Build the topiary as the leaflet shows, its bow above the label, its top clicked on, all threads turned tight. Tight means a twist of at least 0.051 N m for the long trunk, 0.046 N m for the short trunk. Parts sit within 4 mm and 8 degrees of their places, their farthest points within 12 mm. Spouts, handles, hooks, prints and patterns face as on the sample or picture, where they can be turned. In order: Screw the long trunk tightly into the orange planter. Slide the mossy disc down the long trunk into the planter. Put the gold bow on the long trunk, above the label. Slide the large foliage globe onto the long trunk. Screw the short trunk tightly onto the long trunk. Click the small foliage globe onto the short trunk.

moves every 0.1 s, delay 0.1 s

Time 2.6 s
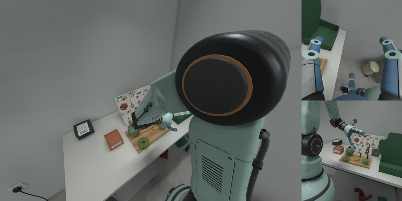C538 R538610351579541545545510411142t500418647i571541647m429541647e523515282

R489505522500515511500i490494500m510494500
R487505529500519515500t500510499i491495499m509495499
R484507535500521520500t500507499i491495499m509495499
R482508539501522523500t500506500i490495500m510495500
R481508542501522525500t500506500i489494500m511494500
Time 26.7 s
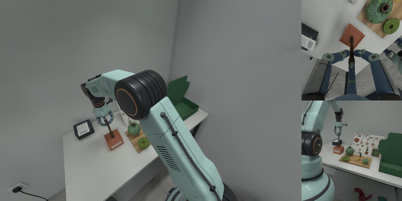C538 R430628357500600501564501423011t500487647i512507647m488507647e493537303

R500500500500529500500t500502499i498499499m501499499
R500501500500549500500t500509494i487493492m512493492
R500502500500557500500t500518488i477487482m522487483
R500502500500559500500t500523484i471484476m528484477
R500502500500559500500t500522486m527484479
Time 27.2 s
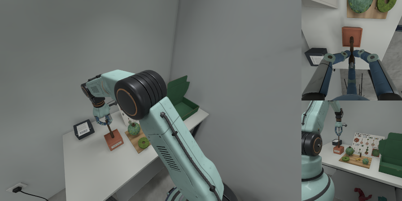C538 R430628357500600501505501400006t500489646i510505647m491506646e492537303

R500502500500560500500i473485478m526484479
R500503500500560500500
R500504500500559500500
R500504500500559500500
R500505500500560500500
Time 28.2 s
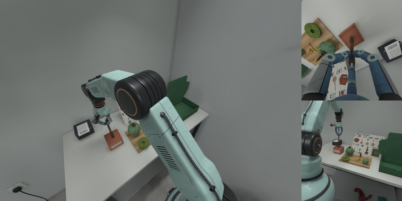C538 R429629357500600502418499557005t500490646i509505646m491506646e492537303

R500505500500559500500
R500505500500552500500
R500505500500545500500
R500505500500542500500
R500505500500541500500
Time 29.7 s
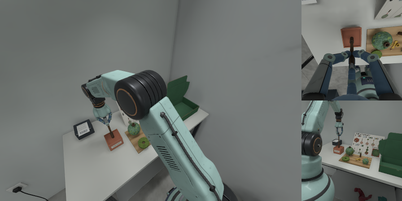C538 R429629357500600502600500495005t500490646i509505646m491506646e492537303

R500505500500530499500
R500505500500518500500
R500505500500507500500
hold
hold
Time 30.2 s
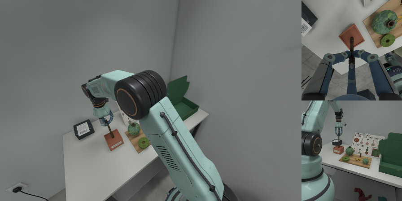C538 R429629357500600501587501451005t500490646i509505646m491506646e492537303

R499500500500500500500
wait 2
R500501500
Rt500518489i476487482m522485483
R500503500500499500500t500508496i489494494m510493494
R501505500499498499500t500499500i501500500m499500500
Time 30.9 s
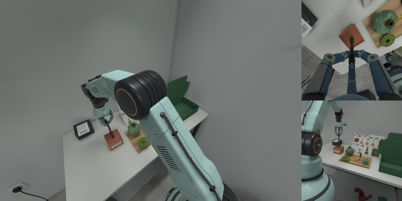C538 R429629357500600501587501451005t500490646i509505646m491506646e492537303

R501505500499495499500t500497500i502501500m498501500
R500505500500491500500t500496500i504502500m496503500
R500504500500475500500i503502500
R500501499500457500500t500498500
R500499500500448500500t500498500i502501500
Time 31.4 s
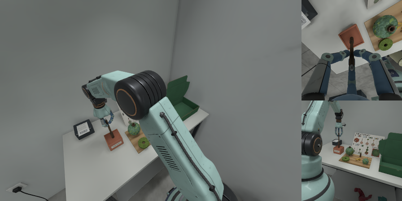C538 R430630357500600501595500470013t500486646i513507646m487508646e492537303

R500499500500444500500m499500500
R500499500500444500500t500498500i501501500
R500500500500445500500m499500501
R500500500500444500500
R500500500500445499500
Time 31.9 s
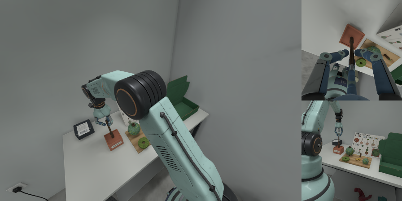C538 R430629357500600501576499565017t500483646i515508646m486508646e492537303

R500499500500445499500
R500499500499445500500t500500501
R501499500499444500500
R501500500500444500500
R500500500500444500500
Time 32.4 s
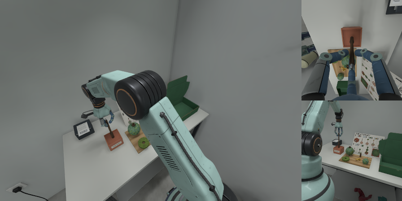C538 R430629357500600501482499598018t500483647i515509646m485509647e492537303

R499500500500444500500
R500499500500445500500
R500499500500444500500
R500499500500444499500
R500500500500444499500
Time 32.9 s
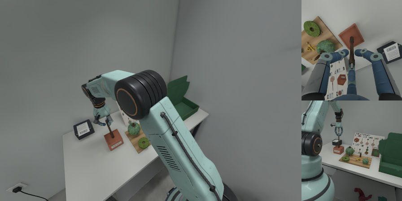C538 R430629357500600501406499534018t500483647i515509646m485509647e493537303

R500500500500444500500
R500500500500444500500
R500499500500445500500
R500499500500444500500
R500499500500445500500
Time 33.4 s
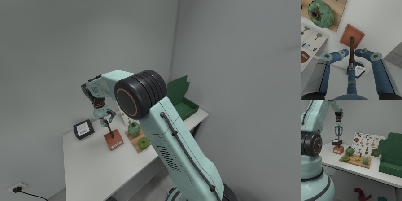C538 R430629357500600501424501435018t500483647i515509646m485509647e492537303

R500500500500445499500
R500500500500445499500
R500500500500444500500
R500499500500444500500
R500499500500446500500
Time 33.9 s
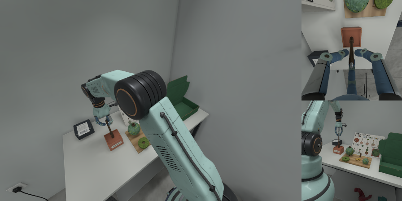C538 R430628357500600501518501402018t500483647i515509646m485509647e492537303

R500500500500464500500
R500500500500485500500
hold
hold
R500500500500501500500t500504500i498499501m503498500
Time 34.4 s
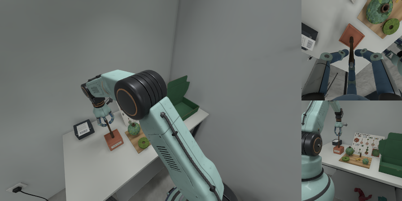C538 R430628357500600501566501425018t500483647i515509646m485509647e492537303

R500500500500503500500t500506500i497498501m505497500
R500500500500505500500t500506500i496498500
R500500500500510500500t500506500i495497500m505497500
R500500500500523500500t500501499i495497499m505497499
R500500500500535500500i497498500m501499499
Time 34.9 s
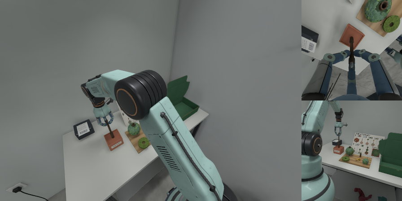C538 R430628357500600501559501419010t500488648i511507647m489507647e493537303

R500502500500540500500t500511494i489494493m511493493
R500502500500541500500t500520489i479489485m521487485
R500502500500542500500t500526485i472485477m528482477
R500503500500542500500t500519489i478490484m521485484
R500503500500542500500t500518490i478491485m519484485
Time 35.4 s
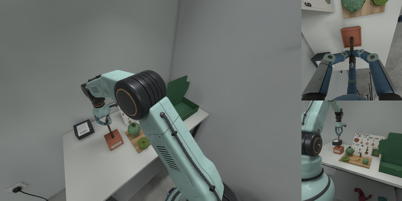C538 R430628357500600501490501400005t500489646i510504646m492507646e492537303

R500504499500542500500t500520489i474491483m520480483
R501504499500541500500t500522487i471490480m521478480
R501505499500541500500t500523486i469490478m522477479
R501505499500542500500i468491478m520476479
R500505499499541500500i468493478m518476480
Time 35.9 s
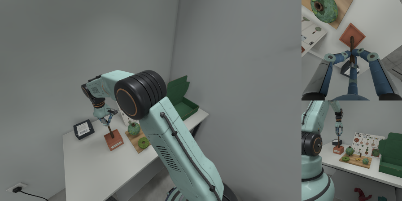C538 R429629357500600502423501436005t500490646i512501646m496509645e492537303

R500505499499530500500t501523486i466495478m516474481
R500504499499519500500t501522486i466497479m515472481
R499504499500515500500t501522486i466499479m513471481
R499500500500496500500t501522486m512469481
R499500500500489500500t502522486i465501479m511468481
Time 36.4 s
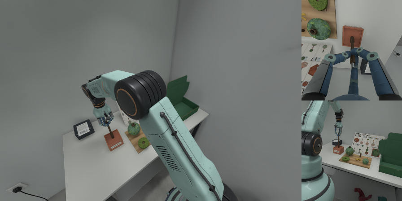C538 R430629357500600501402500482006t500491646i513498645m500511644e492537303

Rt502522487i464501479
Rt502522486i464502479m511467480
Rt502522486m511466479
R500502500500502500500t503522486i463503478
R500503500500506500500t503522486i463504478
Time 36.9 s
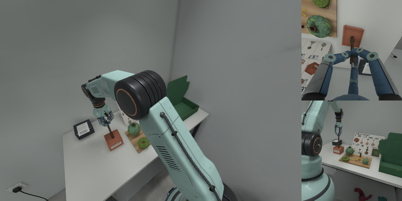C538 R430629357500600501404501473006t500491646i513499645m499510644e492537303

R500504500500508500500t503522486
Rt503522486
R500504500500502500500t503522486
Rt503522486i462504477
Rt504522486m511466480
Rt501497498i495504497m499492497
Rt500492498i506503500m494504500
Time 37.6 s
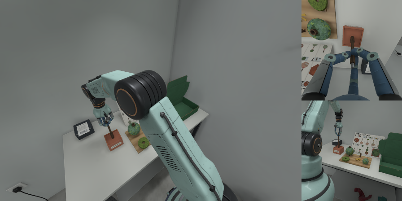C538 R430629357500600502402500481005t500491646i513499645m499511644e492537303

Ri506504500m488507505
R500502501t500492498i505505499m486508506
Rt500487501i505506499m485507505
Rt500489503i507509502m483504505
Ri510511504m482503504
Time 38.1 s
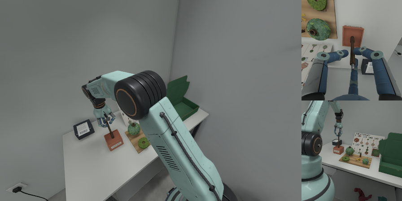C538 R430630357500600502402501481025t500480643i518503643m486518649e492537303

Rt500497502i511512504m482503503
Ri511510503m483505502
Ri510508501m483507500
Ri510507500m484508499
Ri510506499m484508498
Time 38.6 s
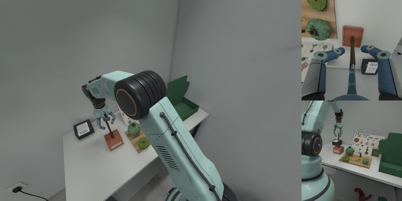C538 R430630357500600502402501481058t500472647i532518648m460524653e492537303

Ri510506499m484508497
R500497500i509506499m484508496
R500488500i506504499m485508495
R502476499499500501500m485509494
R506466498496500502500m486508494
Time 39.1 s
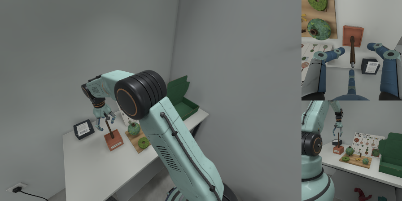C538 R430628357500600502402501481086t500472647i546526647m438536649e493537303

R516473497491501505500m489506495
R531502495483503511500m492504496
R543528493478506516500m495503498
R547537493478510518500
R547536492481514519500
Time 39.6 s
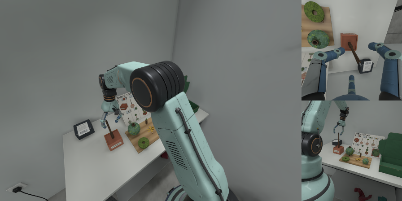C538 R442624354484597480402481488099t500472647i547527646m422545642e504531304

R547536490484519519500
R547537490487523517500
R547537490490526514500
R546536489493527512500
R544535489496528508500
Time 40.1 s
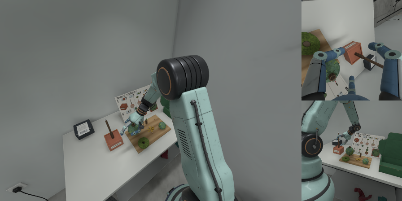C538 R467643348444577470418452532100t500472647i547527646m420546642e519530311

R540532490498526504500
R533527491499521500500
R525521493500516499500
R517514495500511498500
R510508497500506498500
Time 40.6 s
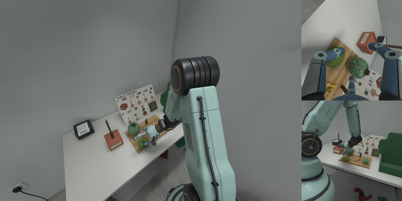C538 R486659343430571495443448564100t500472647i547527646m420546642e528532317

R504503499
R501501500
hold
hold
R495511500500500499500
R490522499500500498500
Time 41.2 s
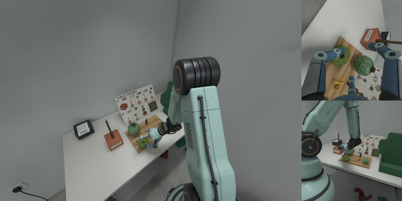C538 R489661342431572499446449567100t500472647i547527646m420546642e529532318

R488527499
R490527500500501499500
R495522500500501499500
R499515500500500499500
R500507501
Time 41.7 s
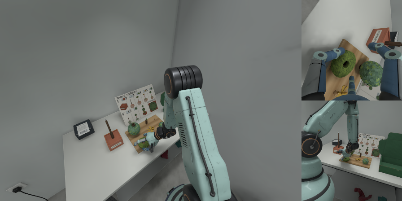C538 R484674342433574499445451568100t500472647i547527646m420546642e524542327

hold
R500500500
hold
Rm505497503
Rm504498502
Rm508495504
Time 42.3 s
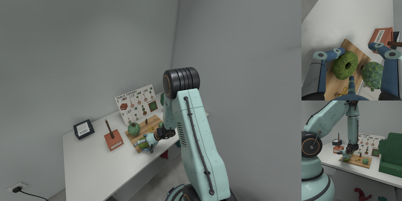C538 R484676342433574499445451567100t500472647i547527646m421546643e524543328

Rm509495504
Rm509495504
Rm509495503
Rt500501499m509495503
Rt500503499m508494503
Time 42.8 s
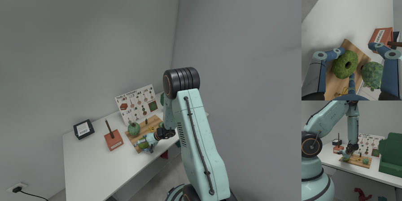C538 R484676342433574499445451567093t500471647i547527646m431541647e524543328

Rt500505498m508493503
Rt500507498m507492503
Rt500509497
Rt500510497
hold
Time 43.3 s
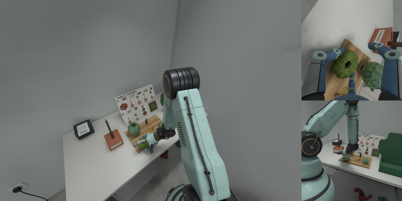C538 R484676342433574499445451567092t500471646i547527646m432540647e524543328

R500498500
R500489500
R498477500
R492463501
R484453503499500499500
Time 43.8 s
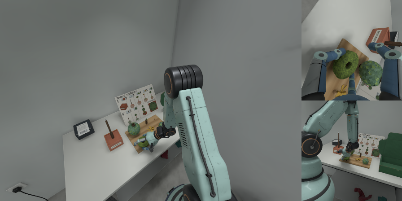C538 R484671342433574499445451567091t500474646i547527646m430541647e524539324

R474450505
R466450507499501498500
R463449508499502498500
R464448508500503499500
R464448508500504499500
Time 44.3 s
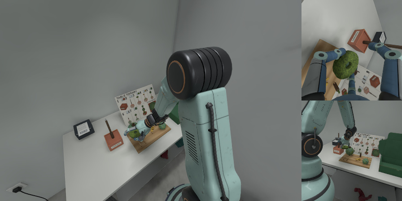C538 R470644346435576500444453569091t500474646i547527646m430541647e523523301

R464450508500506500500
R464450507500507501500
R466452507500508501500
R471459506500508502500
R476466505500507502500
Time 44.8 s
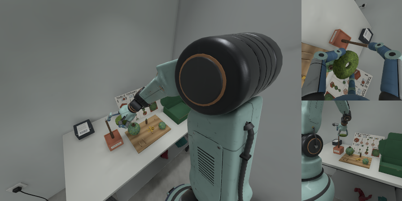C538 R450617351436577508452453574091t500474646i547527646m430541647e525516285

R483476504500505502500
R489485502500503502500
R495493501
hold
hold
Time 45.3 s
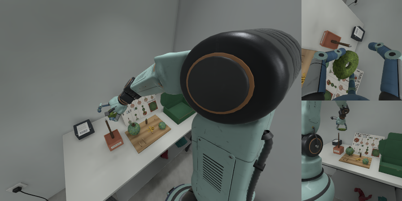C538 R442605353435575513460451578091t500474646i547527646m430541647e525515282

hold
R491504498
R480508495
R471511492501500499500
R468514491
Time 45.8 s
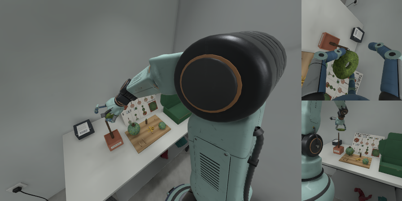C538 R436607351435575513460451578091t500474646i547527646m430541647e523516283

R475518493
R484522496
R493526499
R498530500
R500536500
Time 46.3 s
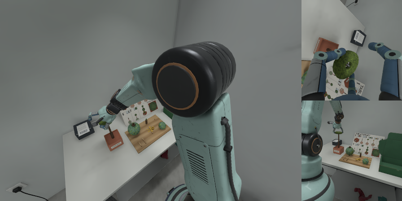C538 R426619349436575514459451577091t500474646i547527646m430541647e515519289

R500543500
R500547500
R501546500
R500540500
R500533500
